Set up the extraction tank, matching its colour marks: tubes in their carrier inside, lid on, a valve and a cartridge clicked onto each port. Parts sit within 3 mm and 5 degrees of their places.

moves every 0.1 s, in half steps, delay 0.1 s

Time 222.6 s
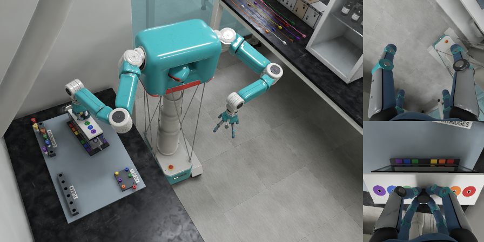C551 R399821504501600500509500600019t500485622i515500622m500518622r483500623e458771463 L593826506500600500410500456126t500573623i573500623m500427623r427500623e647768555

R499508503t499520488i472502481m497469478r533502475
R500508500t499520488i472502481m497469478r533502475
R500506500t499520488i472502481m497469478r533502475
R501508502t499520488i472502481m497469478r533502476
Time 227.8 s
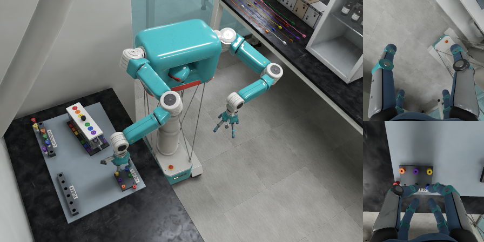C551 R462837437500600500521500598030t500478623i521500623m500522623r479500623e514756480 L594826506500600500410500456126t500573623i573500623m500427623r427500623e647768555

R564538429500504500500e492538498
R555542442500504500500
R535546465499504498500
R513536484
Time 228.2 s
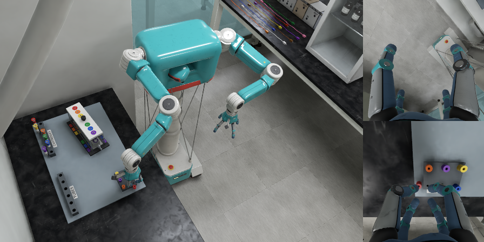C551 R473846424500600501524499597030t500478623i521500623m500522623r479500623e511763479 L594826506500600500410500456126t500573623i573500623m500427623r427500623e647768555

R503520498
R500502500498500501500
hold
hold
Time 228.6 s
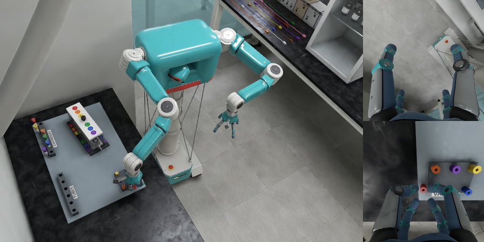C551 R474849424500600500525500597030t500478623i521500623m500522623r479500623e510765479 L594826506500600500410500456126t500573623i573500623m500427623r427500623e647768555

hold
R499510503
R501524502t500504500i496500500m500496500r504500500e495526503
R501532502t500505500i495500500m500495500
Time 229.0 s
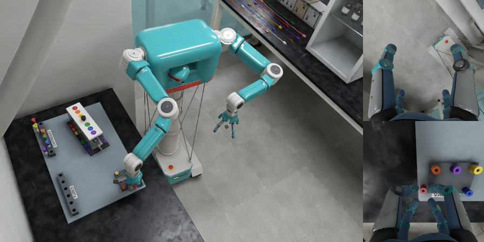C551 R474852424500600500525500597029t500479623i521500623m500521623r479500623e510768479 L594826506500600500410500456126t500573623i573500623m500427623r427500623e647768555

R501528502t500505500m500495500r505500500
R499514503t500505500i495500500m500494500r505500500
Rt500505500i495500500m500495500r505500500
Rt500505500i495500500m500494500r505500500
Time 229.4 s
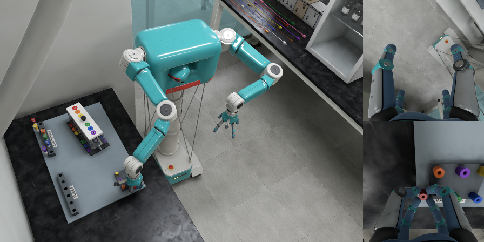C551 R474856424500600500524500597017t500485623i515500623m500515624r484500623e509770480 L594826506500600500410500456126t500573623i573500623m500427623r427500623e647768555

Rt500505500i495500500m500494500r505500500
Rt500501500i495500500m500498500r505500500
Rt500503498i495500498m500494497r505500498
R500494500t500508495i488500493m500487492r512500493
